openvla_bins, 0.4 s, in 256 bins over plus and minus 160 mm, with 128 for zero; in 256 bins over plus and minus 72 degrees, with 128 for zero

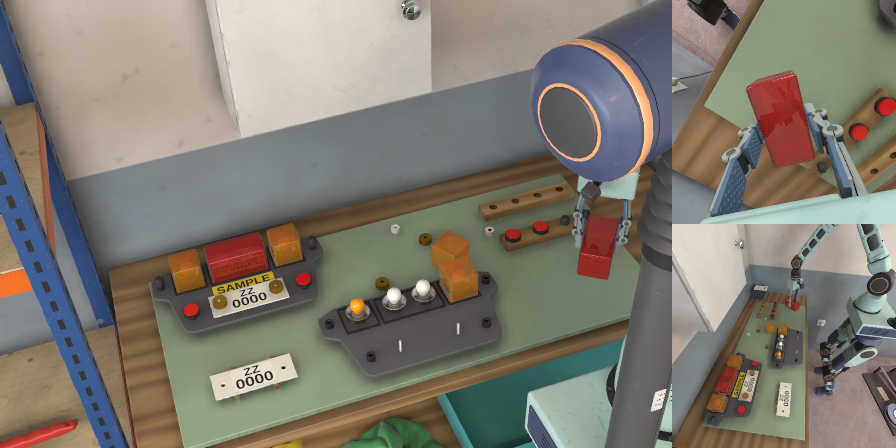R 480 27 1591, 8 75 65, -93 -17 32, 54. Base. Camera 1187, -8 -76 -64

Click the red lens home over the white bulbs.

66 112 100 130 145 143 80 128 128 128
